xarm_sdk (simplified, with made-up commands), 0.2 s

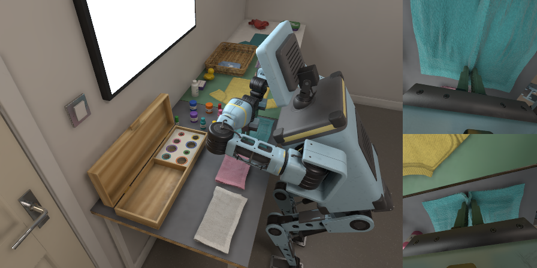R 373 -252 16, 0 0 -100, -100 0 0, 9. L 376 -67 16, 1 -1 -100, -100 -1 -1, 8. Base. Camera 204 959 899, 29 -71 -64, -93 -36 -2
right.set_servo_cartesian([372.7, -252.4, 15.8, -179.8, 0.1, -89.8])
right.set_gripper_position(72)
left.set_servo_cartesian([376.4, -66.6, 15.7, -179.7, -0.6, -89.2])
left.set_gripper_position(60)
base.move(0.0, 0.0, 0.0)

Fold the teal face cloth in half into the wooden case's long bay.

right.set_servo_cartesian([372.1, -252.8, 13.9, -179.9, 0.1, -89.8])
right.set_gripper_position(61)
left.set_servo_cartesian([376.7, -66.0, 13.9, -179.7, -0.6, -89.1])
left.set_gripper_position(56)
base.move(0.0, 0.1, 0.0)
